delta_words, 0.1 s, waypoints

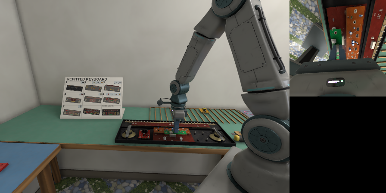R 161 377 628, 1 100 1, 5 -1 100, 8. Base. Camera 445, 0 30 95, 100 -1 0

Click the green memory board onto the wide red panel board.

R left 6 down 14 near 6 tipaway 0 close 8 B500500500
